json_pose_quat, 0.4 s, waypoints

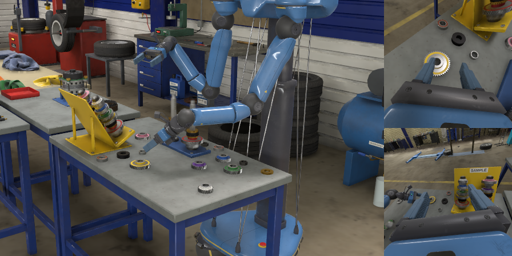R 460 -357 393, 91 28 -31, 30 -95 0, 94. L 634 -43 88, 37 -65 -66, -86 -51 1, 61. Base. Camera 1770 1694 815, -59 -75 -30, -79 62 1
{"right": {"position": [0.460, -0.357, 0.393], "rotation": [0.088, -0.801, -0.122, -0.580], "gripper": 0.094}, "left": {"position": [0.634, -0.043, 0.088], "rotation": [0.211, 0.791, -0.450, 0.357], "gripper": 0.061}, "base": [0.000, 0.000, 0.000]}

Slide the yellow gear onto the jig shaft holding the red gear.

{"left": {"position": [0.680, -0.056, 0.058], "rotation": [0.181, 0.820, -0.404, 0.362]}, "base": [0.001, -0.001, 0.000]}
